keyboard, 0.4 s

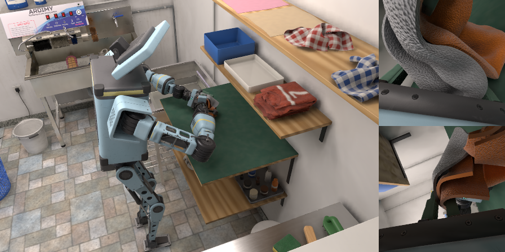R 24 1049 1535, 8 16 98, -14 98 -15, 15. L 57 1140 1587, 88 23 -42, -39 84 -37, 108. Base. Camera 2092, -3 64 77, 100 5 0

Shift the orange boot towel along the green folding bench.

R> d7 r8 s1 x2 L> a4 w2
